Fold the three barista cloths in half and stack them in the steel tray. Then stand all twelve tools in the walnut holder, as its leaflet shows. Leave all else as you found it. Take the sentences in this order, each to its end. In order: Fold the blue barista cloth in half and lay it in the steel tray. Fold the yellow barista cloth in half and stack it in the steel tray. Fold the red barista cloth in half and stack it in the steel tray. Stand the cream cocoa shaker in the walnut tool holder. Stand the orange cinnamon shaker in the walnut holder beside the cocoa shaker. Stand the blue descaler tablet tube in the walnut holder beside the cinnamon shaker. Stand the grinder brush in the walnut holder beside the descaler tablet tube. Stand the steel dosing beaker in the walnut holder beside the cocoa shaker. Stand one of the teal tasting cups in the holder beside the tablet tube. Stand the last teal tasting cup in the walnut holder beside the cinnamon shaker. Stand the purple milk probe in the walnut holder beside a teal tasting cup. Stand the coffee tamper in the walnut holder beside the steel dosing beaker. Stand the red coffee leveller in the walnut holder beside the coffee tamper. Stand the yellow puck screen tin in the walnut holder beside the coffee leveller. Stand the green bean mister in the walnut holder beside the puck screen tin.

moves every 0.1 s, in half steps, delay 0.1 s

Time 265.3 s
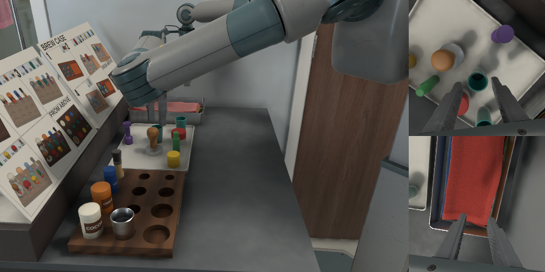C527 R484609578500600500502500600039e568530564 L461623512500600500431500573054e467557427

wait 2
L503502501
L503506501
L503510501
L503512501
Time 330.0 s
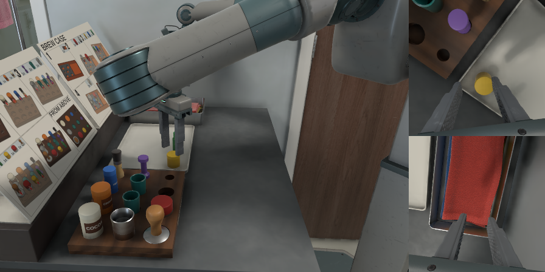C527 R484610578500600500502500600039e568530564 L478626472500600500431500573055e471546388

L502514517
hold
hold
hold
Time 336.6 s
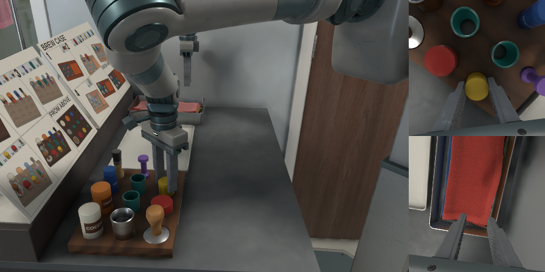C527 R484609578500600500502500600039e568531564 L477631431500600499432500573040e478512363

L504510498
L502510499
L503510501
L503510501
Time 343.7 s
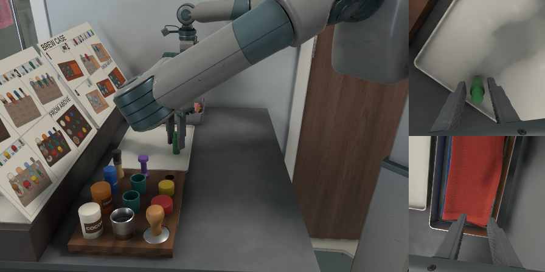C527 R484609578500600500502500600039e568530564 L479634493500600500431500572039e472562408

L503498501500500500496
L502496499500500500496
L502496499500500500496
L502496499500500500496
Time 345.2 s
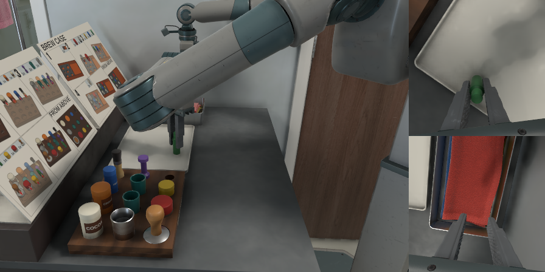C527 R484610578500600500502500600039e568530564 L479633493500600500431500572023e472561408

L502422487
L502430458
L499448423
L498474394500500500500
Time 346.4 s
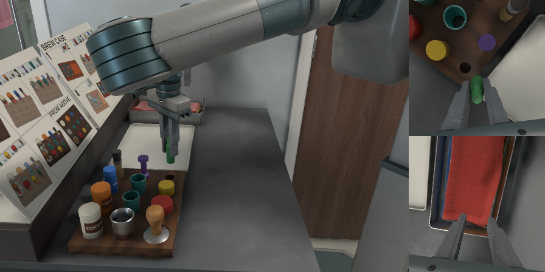C527 R484609578500600500502500600039e568530564 L477620452500600500431500572023e475526370

L502524474
L501520490
hold
hold
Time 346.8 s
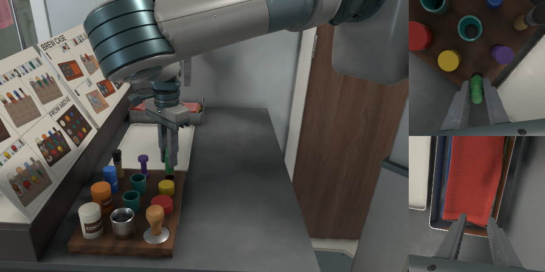C527 R484610578500600500502500600039e568531564 L477624448500600500431500572023e475524369

hold
hold
L503500501
L503504501
L504508503
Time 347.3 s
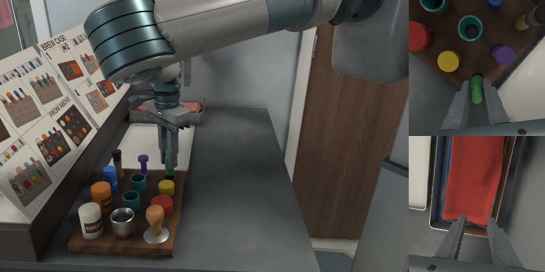C527 R484609578500600500502500600039e568531564 L477624448500600500431500572023e475524369

L503510501
L503510501
L502510499
L503510501
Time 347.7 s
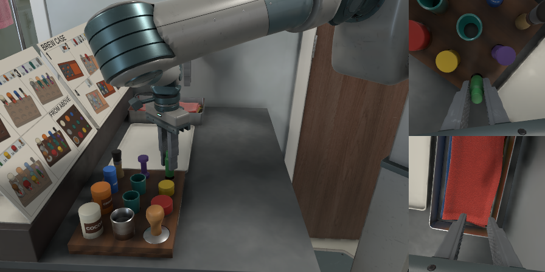C527 R484609578500600500502500600039e568530564 L477626448500600500431500572023e475526369

L504510500
L504510500
L504510498
L502510499
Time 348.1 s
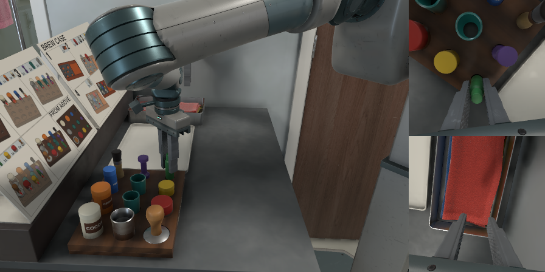C527 R484609578500600500502500600039e568530564 L478629448500600500431500572023e475527370

L502510499
L503508501
L503508501
L503508501
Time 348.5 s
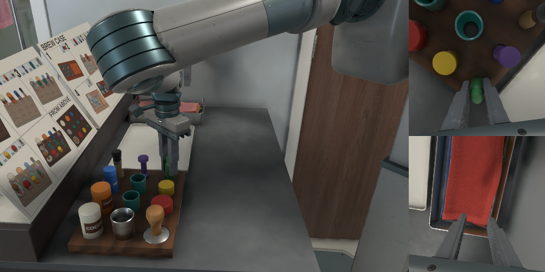C527 R484609578500600500502500600039e568530564 L478631448500600500431500572023e475529370

L502510499
L502510499
L502498499
hold
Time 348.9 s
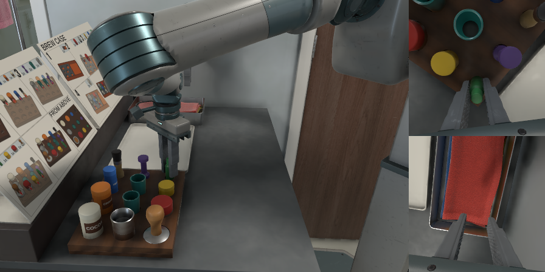C527 R484609578500600500502500600039e568530564 L478632448500600500431500572023e475529370

hold
hold
hold
hold
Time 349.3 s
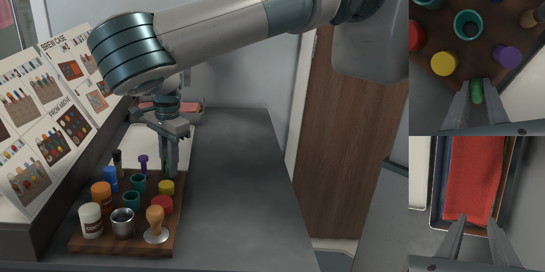C527 R484610578500600500502500600039e568531564 L477632448500600500431500572023e475529370

L503498501500500500515
hold
hold
hold
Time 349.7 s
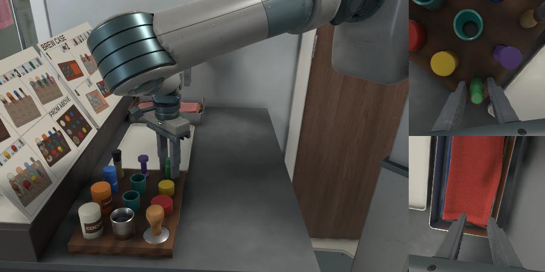C527 R484609578500600500502500600039e568530564 L477632448500600500431500572038e475529370

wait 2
L502484499
L502470499
L502448499
L504432500499502503500
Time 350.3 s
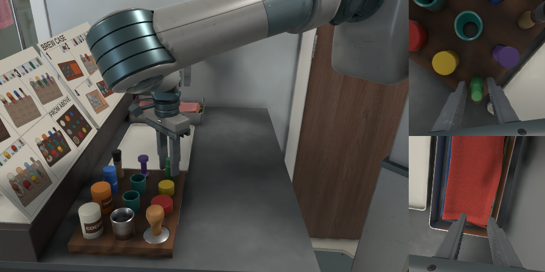C527 R484610578500600500502500600039e568530564 L477628448500600500431500572038e475527370

L505416502
L507408508498502501518
L509416529500500500500
L513432552500500500529
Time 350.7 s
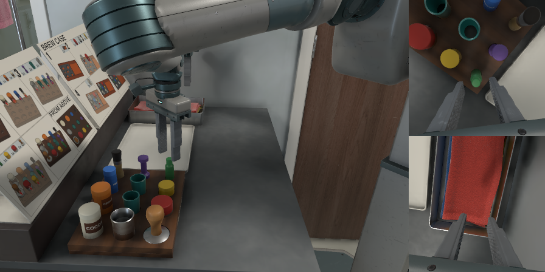C527 R484609578500600500502500600039e568530564 L478614449499600500432500573056e475521369

L517452575
L519468588500500500518
L521476591
L521480587500500500511
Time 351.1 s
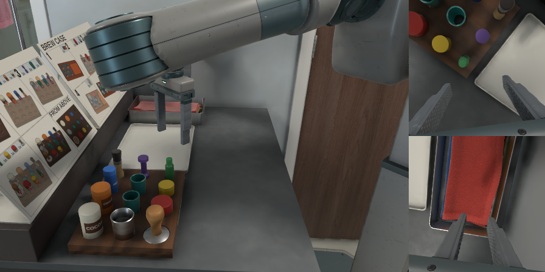C527 R484610578500600500502500600039e568531564 L480607463499600500432500573093e472533379

L519482576
L517486564500500500506
L513488548
L510490535
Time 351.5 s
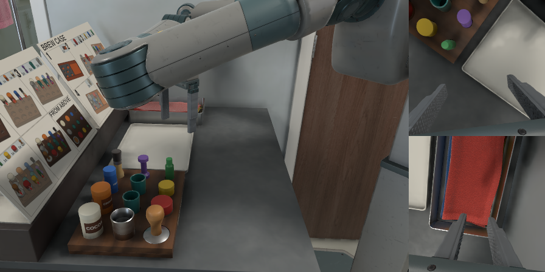C527 R484610578500600500502500600039e568530564 L483605474500600500432500573110e469544391

L507494521
hold
hold
hold
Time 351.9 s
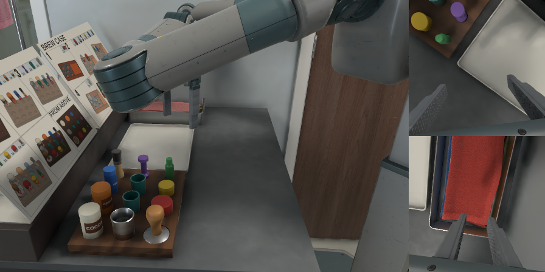C527 R484609578500600500502500600039e568530564 L483605477500600500432500573110e468546394

hold
hold
hold
hold
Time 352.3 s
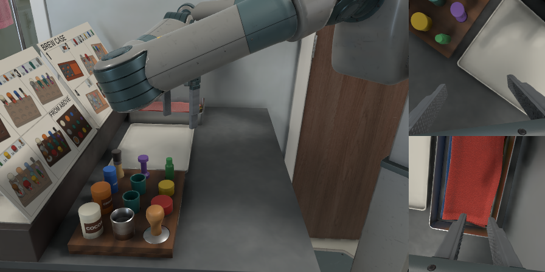C527 R484609578500600500502500600039e568530564 L483605477500600500432500573110e468546394

hold
hold
hold
hold
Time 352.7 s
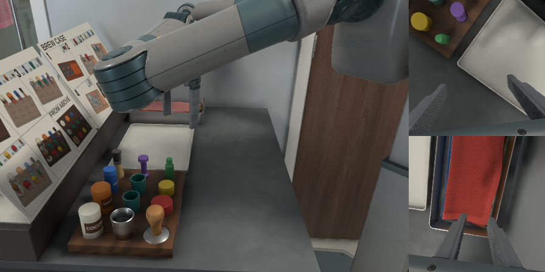C527 R484609578500600500502500600039e568530564 L483605477500600500432500573110e468546394

done
